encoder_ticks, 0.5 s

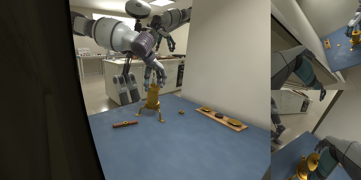R joints -48 109 53 92 135 -64 -81, 629 -443 179, 1 0 -100, 10 100 0, 86, tips 23 2 153, 34 109 155, 9 108 154. L joints 140 29 -94 144 81 -90 116, 414 -27 361, 0 0 -100, -100 0 0, 119, tips 21 13 152, 30 -130 154, 6 -130 154. Torso joints 509. Base. Camera 1042 -1026 398, -65 68 -33, 72 69 1
1503,3283,2654,3099,3581,1321,1130,86,23,2,153,34,109,155,9,108,154,3640,2373,977,3684,2973,1022,3363,119,21,13,152,30,-130,154,6,-130,154,509,0,0,2048

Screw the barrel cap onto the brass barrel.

1504,3282,2652,3099,3580,1322,1137,75,22,4,153,34,99,155,9,98,154,3640,2373,977,3684,2972,1022,3362,119,21,13,152,30,-130,154,6,-130,154,509,0,0,2048
